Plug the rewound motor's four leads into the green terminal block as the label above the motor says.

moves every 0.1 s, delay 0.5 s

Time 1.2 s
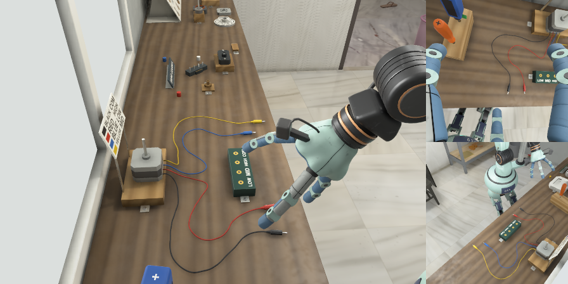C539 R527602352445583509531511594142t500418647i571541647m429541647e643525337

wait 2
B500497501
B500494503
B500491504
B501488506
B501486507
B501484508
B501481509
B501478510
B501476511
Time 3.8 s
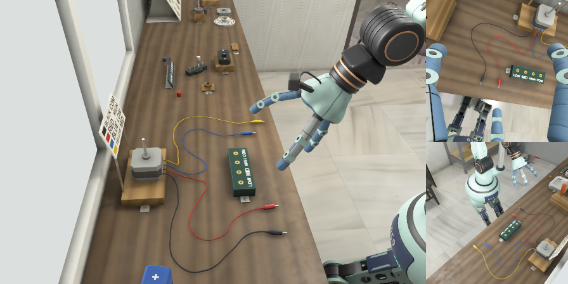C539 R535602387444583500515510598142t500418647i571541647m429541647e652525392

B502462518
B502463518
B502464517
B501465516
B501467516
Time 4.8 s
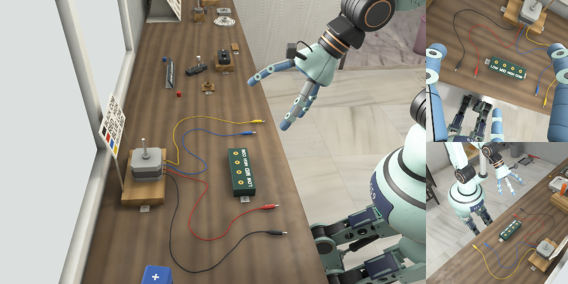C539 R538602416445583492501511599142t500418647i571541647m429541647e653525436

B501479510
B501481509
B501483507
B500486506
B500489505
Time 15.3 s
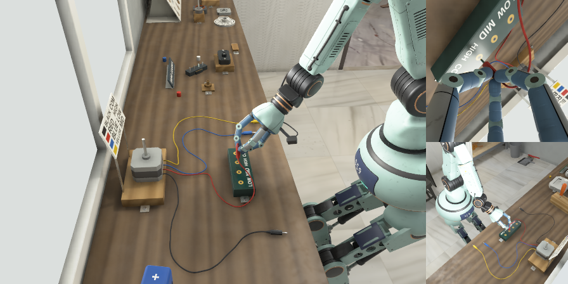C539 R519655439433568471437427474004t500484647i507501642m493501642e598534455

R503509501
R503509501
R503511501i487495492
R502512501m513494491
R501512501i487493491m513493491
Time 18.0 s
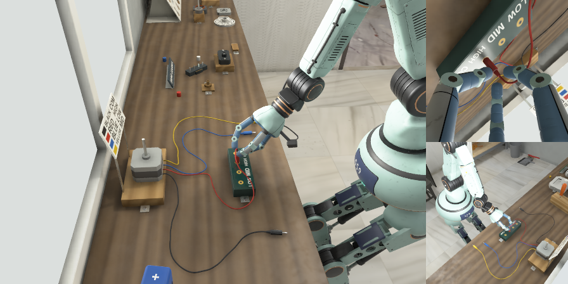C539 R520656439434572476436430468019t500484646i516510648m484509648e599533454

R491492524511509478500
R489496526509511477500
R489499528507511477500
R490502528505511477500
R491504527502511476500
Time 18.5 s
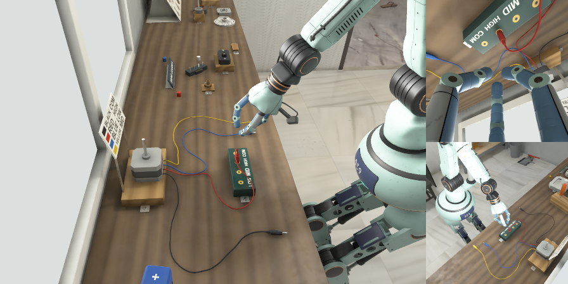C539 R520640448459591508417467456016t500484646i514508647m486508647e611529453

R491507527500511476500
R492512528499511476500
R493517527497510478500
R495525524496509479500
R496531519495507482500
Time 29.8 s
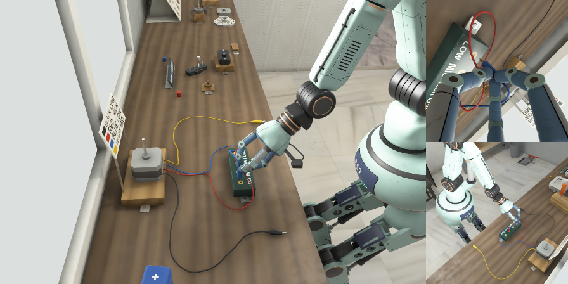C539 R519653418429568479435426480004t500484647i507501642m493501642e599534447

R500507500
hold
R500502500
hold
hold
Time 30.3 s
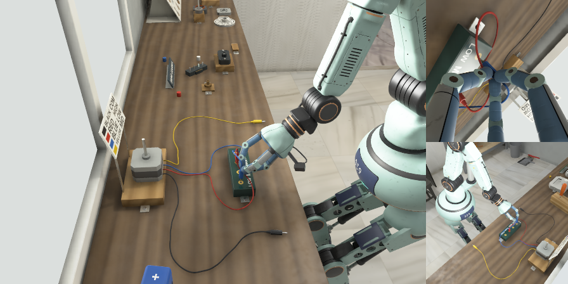C539 R520656419426564478439423481004t500484647i507501642m493501642e596536446

hold
hold
hold
hold
hold
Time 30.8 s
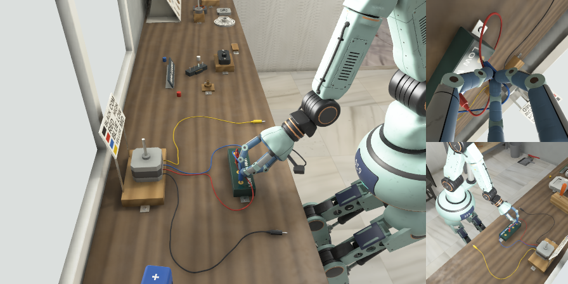C539 R520657418426564477439423481004t500485647i507502642m493501642e595536445

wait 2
R501504500
R502507501
R503509501
R502509501
R503511501
R503512501i488494492m514494491
R502512501i488491491
R501511501i487491492m514492491
R502508501
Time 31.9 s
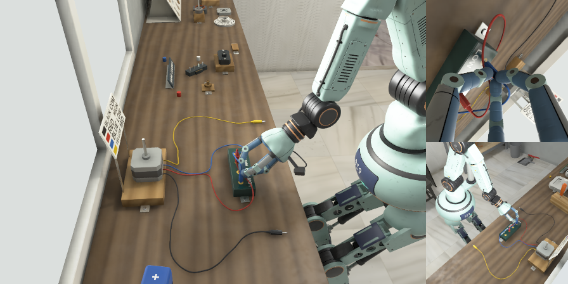C539 R521658419426563477440423481004t500485647i507503642m492503643e594537445

R502507501
R499503500
R496499500
R495498499
R497498500
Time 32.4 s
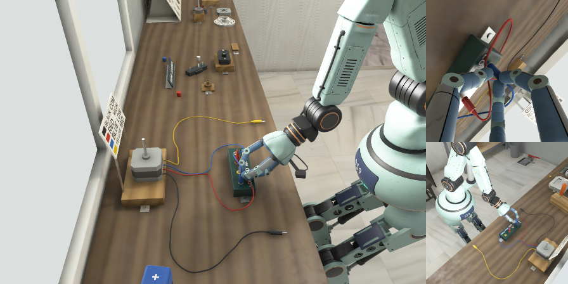C539 R522661419425563477440422481008t500485647i508508644m493507644e591539444

R498499500i487495492
Ri486497493m513498492
hold
hold
Rt500499500i507507504m492508504
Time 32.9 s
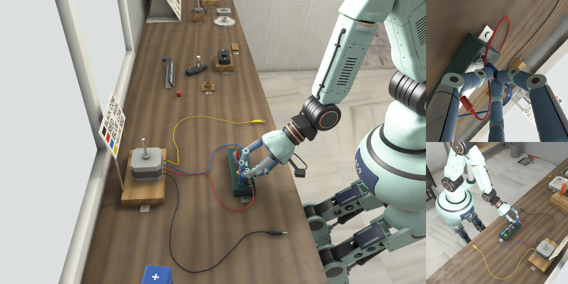C539 R521660419426563477439423481004t500485647i507503643m493502643e593538445

R500499500500500499500i509508505m491509505
R501489500499501495500i510509505m490510505
R502478499498503491500i506505503m495504503
R504472497498503486500i501500500m500499500
R504471494498503482500i498498499m502498499
R502473489497503480500m502498499
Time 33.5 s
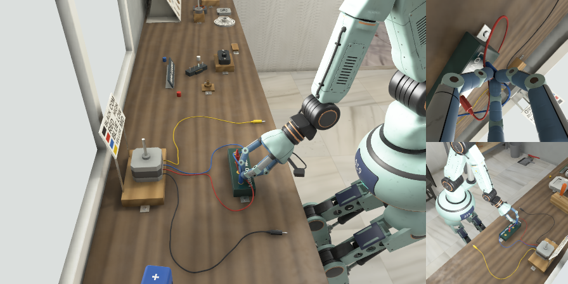C539 R521660418426564477439423481004t500485647i507502643m493502643e593538445

R501476486497504479500
R500480484498504477500
R499485481499503476500
R498491477499503475500
R497496475500503475500
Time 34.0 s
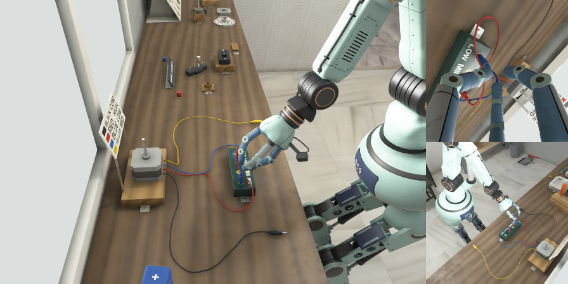C539 R523647417442579478422439487018t500484647i515509647m485509647e609529450

R497499474502502475500
R497501474502502475500
R497503474503502475500
R497505474504501475500
R498510473505501476500
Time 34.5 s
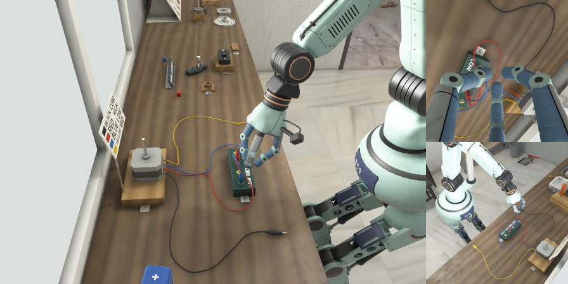C539 R524639407480596479403478495016t500484647i514508647m486508647e601533446

R499516474506500477500
R500524477507500478500
R501531482506500481500
R501533489505501486500
R500529495504501492500
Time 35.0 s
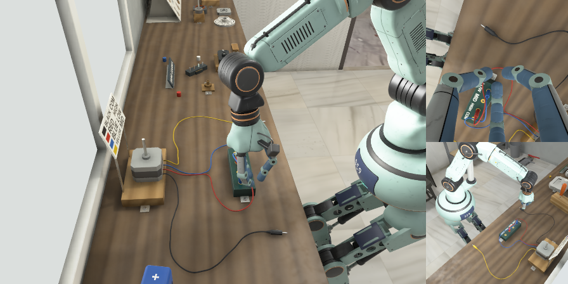C539 R523640392525596486403525498016t500484647i514508647m486508647e579551434

R500519498502501496500
hold
hold
hold
R509509500499500494500
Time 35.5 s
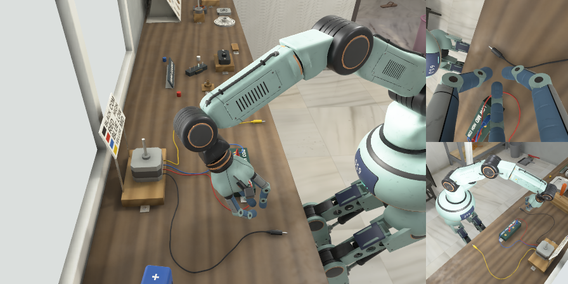C539 R524654383555583496417555504016t500484647i514508647m486508647e563577422

R518520499499500488500
R520527499499500486500
R518529499499500488500
R513526500499500492500
R507520500500500495500
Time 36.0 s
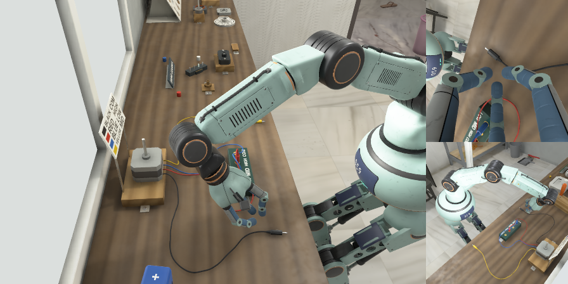C539 R525657383558581497419558505016t500484647i514508647m486508647e561581422

R502511500500500498500
hold
Ri500504501m500504501
Ri500505501
Ri489497497m511497497
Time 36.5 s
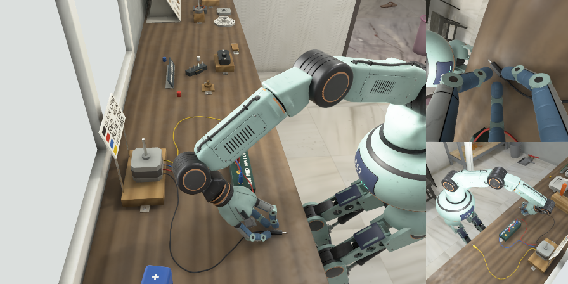C539 R534671382573568496432574504016t500484647i514508647m486508647e558592420

Ri479492486m520492486
Ri481492487m518492487
Ri486496490m514496490
Rt500501500i487499493m514499493
Rt500502500i487499493m514499493
R500500500t500502499m513499493
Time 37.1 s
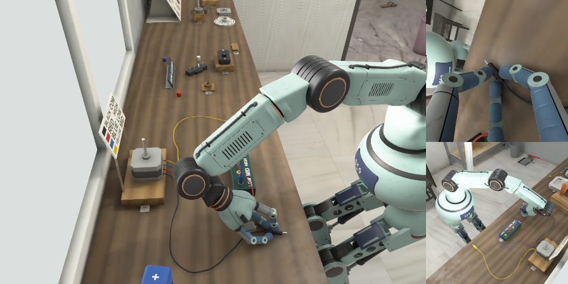C539 R534672382574567496433574504008t500484646i510503645m490503645e557593420

hold
hold
hold
R499490503500500502500
R499479507499501504500
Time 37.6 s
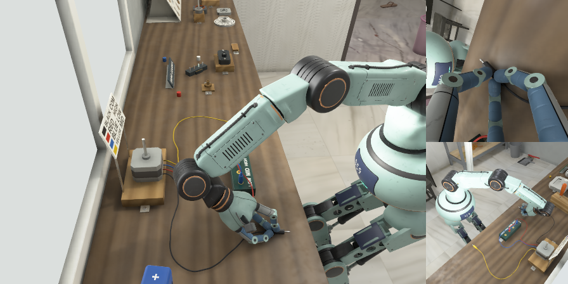C539 R534673382574567496433574504004t500484647i507500642m493500642e557593420

R498469513498502507500
R496462519498502511500
R494460526497502517500
R493462532497503521500
R493468535497503523500
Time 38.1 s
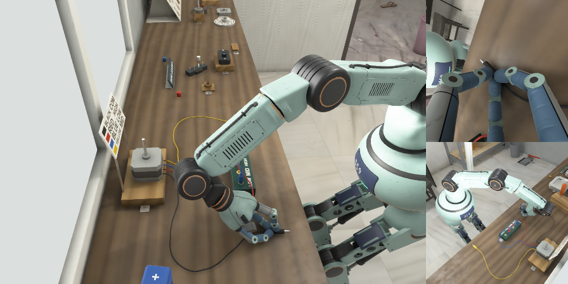C539 R534671383573568496432574504004t500484646i507500642m493500642e558591420

R493476535498502524500
R493482535499501525500
R493485536500500525500
R493488538500500525500
R493491540501501525500
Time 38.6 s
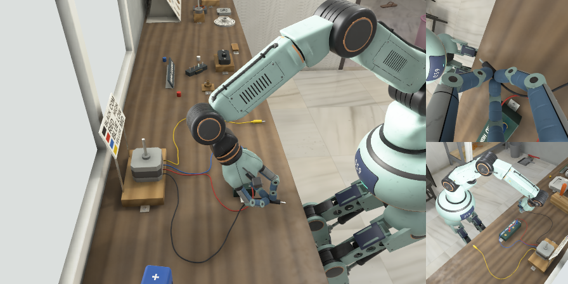C539 R531651396549586488414550504004t500484646i507500642m493501642e573555435

R494494543503501524500
R494497545504501524500
R494500545505501525500
R494501544506501525500
R494502536507499522500
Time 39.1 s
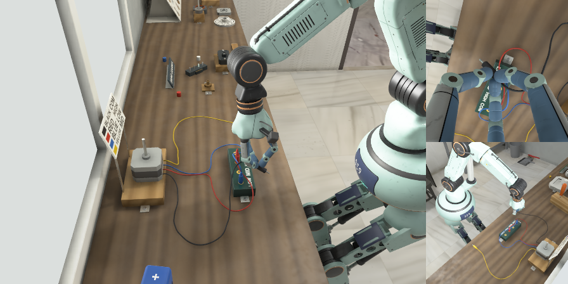C539 R526644414509598485401510505004t500484646i507500642m493501642e592538446

R493505526506498520500
R494513517505497519500
R497521510504496516500
R499523506504496512500
R499521504503497509500
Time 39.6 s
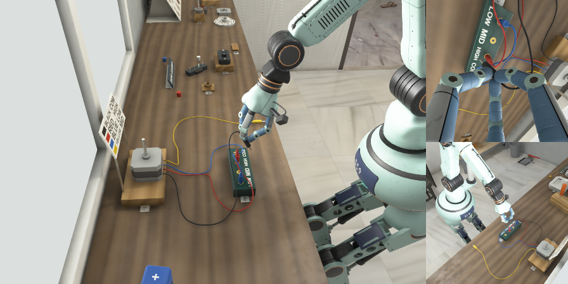C539 R521642441460591492408460505004t500484646i507500642m493501642e612528454

R500513501
R500504500
hold
hold
R500502500499500505500
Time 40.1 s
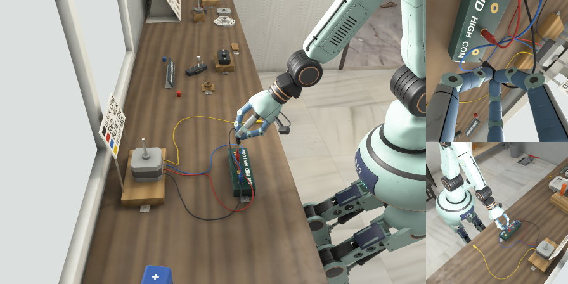C539 R518651447435576495424435495004t500484646i507500642m493501642e605531454

R501504500499500509500
R502506501499500509500
R501506501499500508500
R500505500
R500505500500500502500
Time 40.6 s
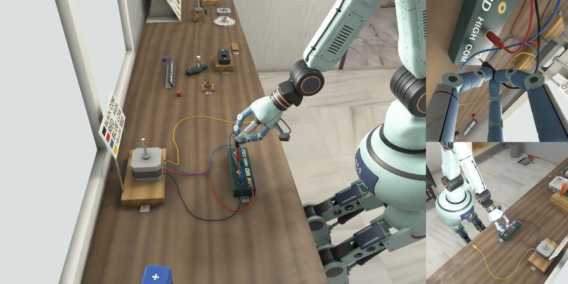C539 R518653448433574495426433494004t500484646i507500642m493501642e603532454

R501505500
R501505500
R501506500
R502508500
R503509500
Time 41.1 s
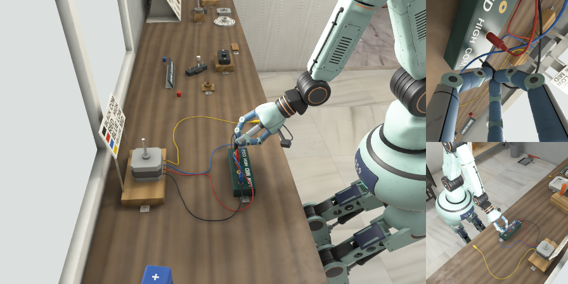C539 R518655448424565494436424496004t500484646i507500642m493501642e597534453

R503509501
R503510501
R503510500i487495492m513495492
R503510500
R502509500i487491491m512492491
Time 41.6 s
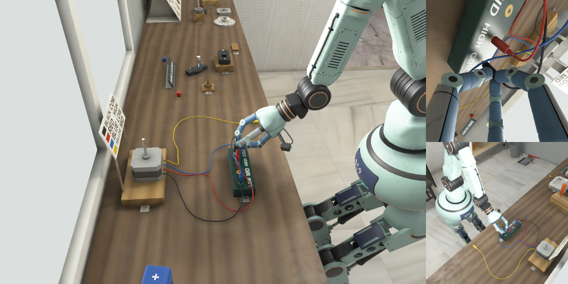C539 R519658448423564494436423496004t500485646i507502642m493502642e594536453

R502509501i487492491m513492491
R502507501
R499503500
R496499500
R496498500
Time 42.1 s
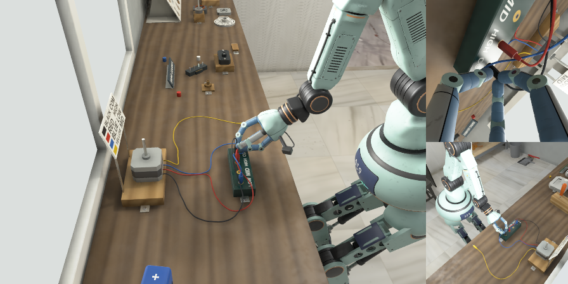C539 R520661448423563494437422496007t500485646i507507643m493507643e591538453

R497498500i487494492m513494492
R498499500i487497492m513497492
hold
Ri486499493m513499493
hold
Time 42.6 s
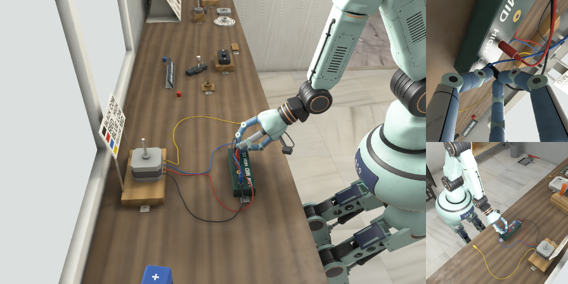C539 R520660448423564494437423496005t500485646i508504643m493504643e592537453

Rt500499501i507506505m493506505
Ri508507506m491507506
R500498500500500499500i509508506m490508506
R501488501501499495500i506505503m494505503
R503478502503499491500i501501500m499500500
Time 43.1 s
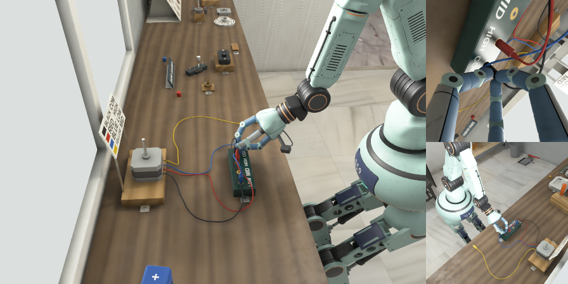C539 R519660448424564494436423496004t500485646i508502642m493502642e593537453

R504471505505499487500i499498499m502498499
R504470508505498483500
R503471514506498480500i498499499m502499499
R502474520507499478500
R500480524507500476500i499500499
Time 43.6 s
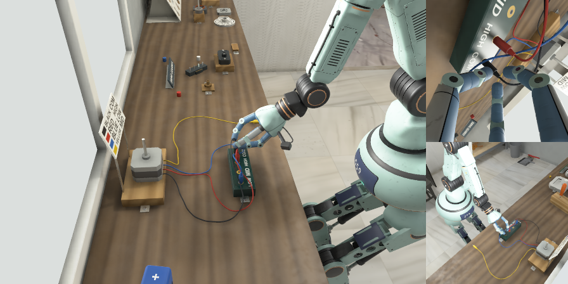C539 R520655448428569495431428493019t500484647i516510648m484510648e601533454

R498486528506501475500
R496492531505502475500
R496497532504503476500
R497500532504503476500
R497502532503503476500
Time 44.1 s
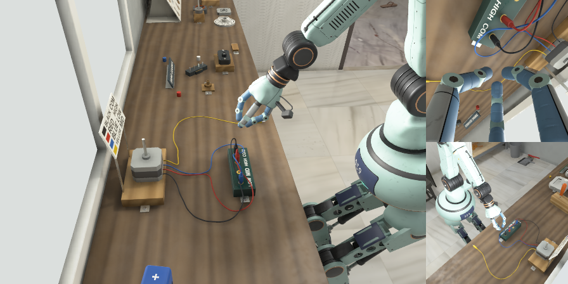C539 R522641457459591503410459485016t500484647i514508647m486508647e614528455

R498505533502503476500
R499508534501503476500
R499513533500503476500
R500518531499503477500
R501526526498503479500
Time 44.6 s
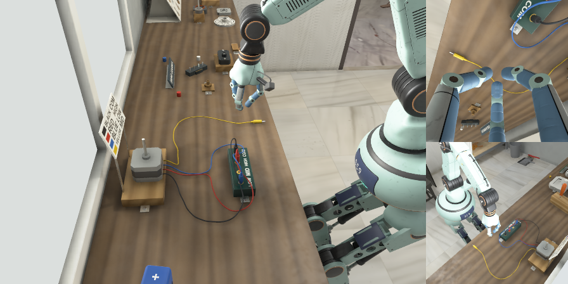C539 R522639474503599510401505488015t500484647i513508646m487508647e595535458

R501532520498502482500
R500532513498501488500
R500526505499500493500
R501514501
hold
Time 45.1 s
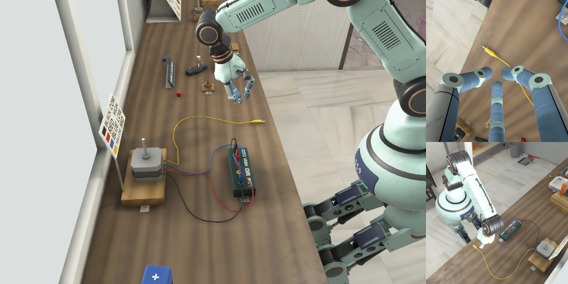C539 R523646491546589508412546493015t500484647i513508646m487508647e571556468

R500500500500500500500
R500500500
hold
R501501500
R506506500500500496500
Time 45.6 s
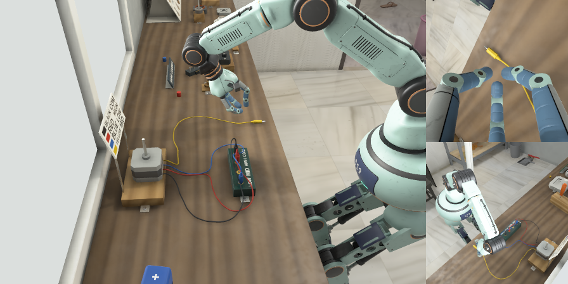C539 R523657495557582506418557492015t500484647i513508646m487508647e562567472

R513512501501500492500
R517519501501499489500
R518522501501499488500
R515523501501500490500
R512522501501500493500
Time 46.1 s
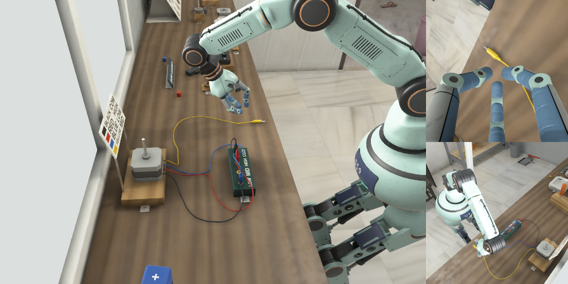C539 R524657495558582506419558492015t500484647i513508646m487508647e562567472

R508518501500500496500
R504513500
R501508500500500499500
hold
Ri501504502m499504501
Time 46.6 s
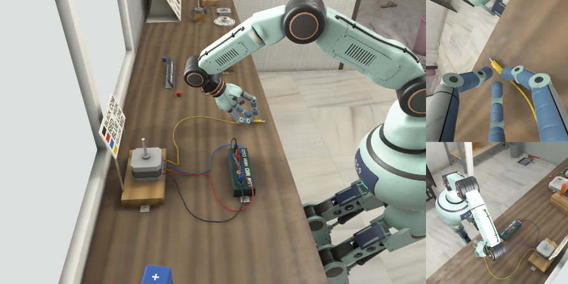C539 R533669496573568508432573493015t500484647i513508646m487508647e557578473

Ri501505502m499505501
Ri490497498m511497497
Ri479491485m520492487
Ri481492486
Ri485496489m514496490
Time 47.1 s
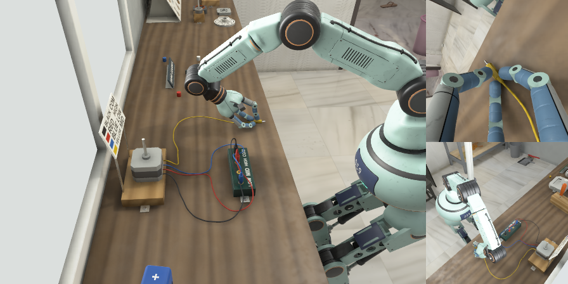C539 R534672496574567508434574493012t500484647i513504645m487504645e556580473

Rt500501499i486499491m515499491
Rt500502499i486499492m513500493
hold
hold
hold
hold
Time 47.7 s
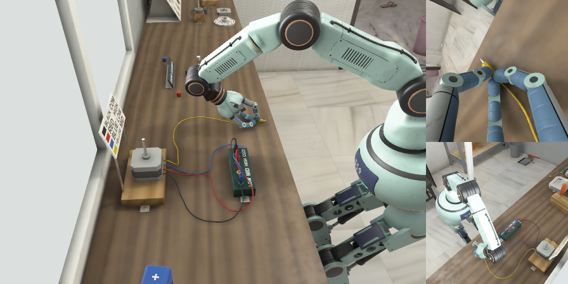C539 R534673496574567508434574493005t500483647i507500642m493500642e556581473

hold
hold
hold
hold
hold
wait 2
